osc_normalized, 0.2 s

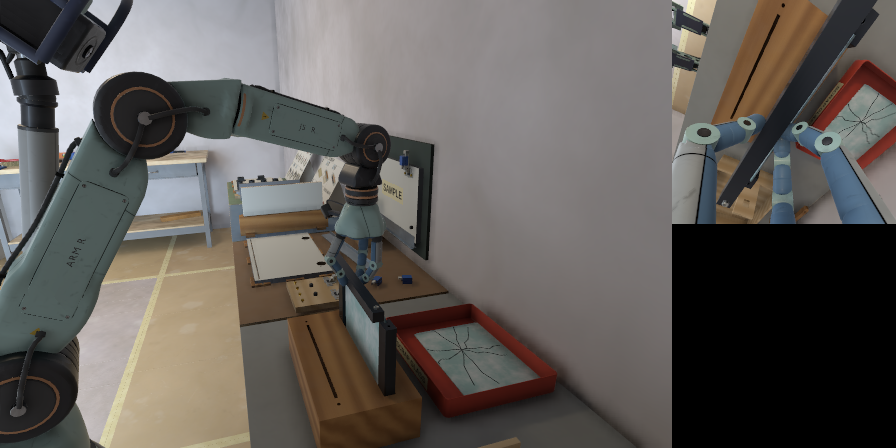R 473 118 1045, -2 1 -100, 100 -1 -2, 11, tips 0 -30 145, 5 1 146, -6 1 145. Base. Camera 239 -539 1374, 26 92 -30, 96 -28 -2

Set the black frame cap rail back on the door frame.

[0.095, -0.001, -0.003, 0.000, 0.000, 0.000, 0.76, 0.000, 0.000, 0.000, 0.000, 0.000, 0.000, 0.000, 0.000, 0.000, 0.000, 0.000, 0.000]
